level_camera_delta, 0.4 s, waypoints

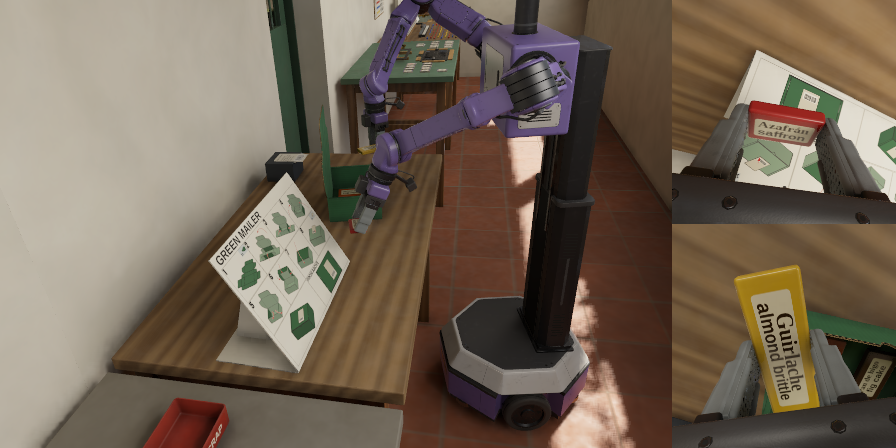R 89 631 1688, 1 100 1, 37 0 -93, 44. L 8 630 1153, -44 90 -3, 6 0 -100, 59. Base. Camera 781, -4 48 88, 100 8 0

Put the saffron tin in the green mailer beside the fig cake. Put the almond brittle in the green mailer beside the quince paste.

R441503450500540501492 L499500576500503500492 B500500500
